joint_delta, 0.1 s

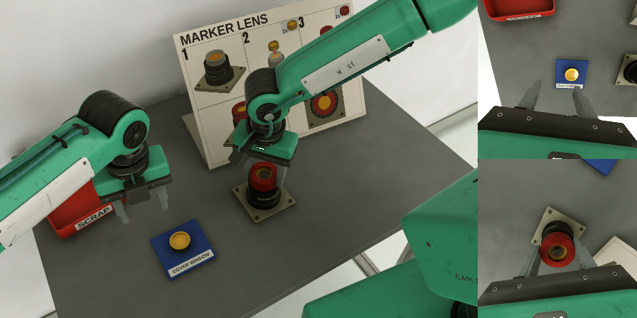R joints 134 1 -129 103 -44 54 114, 490 44 80, 0 0 -100, 69 72 0, 57. L joints 127 61 -112 123 110 -89 59, 458 285 145, 1 0 -100, 0 -100 0, 58. Torso joints 547. Camera 10 278 757, 61 -23 -76, -38 -93 -2

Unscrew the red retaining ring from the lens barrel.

R473521532500451528347490
